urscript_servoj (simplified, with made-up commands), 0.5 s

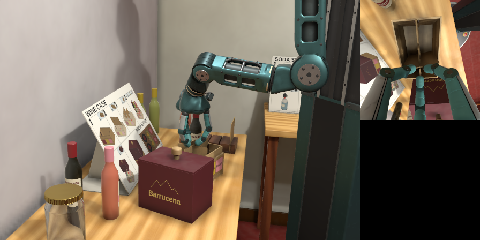R joints 43 -14 110 -31 -69 -128, 238 -220 134, 0 0 -100, 1 100 0, 21, tips 0 -20 152, 16 9 152, -16 9 152. Torso joints 839. Base. Camera 760 811 537, -41 -87 -28, -91 42 2
servoj([0.7514, -0.2409, 1.9115, -0.5342, -1.2020, -2.2353])
rq_move(219)
set_thumb([0.000, -0.020, 0.152])
set_index([0.016, 0.009, 0.152])
set_middle([-0.016, 0.009, 0.152])
set_torso([0.839])
set_base([0.000, 0.000, 0.0000])

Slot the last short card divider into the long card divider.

servoj([0.9684, -0.2084, 1.9598, -0.5623, -1.3270, -2.1944])
rq_move(206)
set_thumb([0.000, -0.022, 0.152])
set_index([0.020, 0.011, 0.152])
set_middle([-0.020, 0.011, 0.152])
set_base([0.000, 0.000, 0.0001])
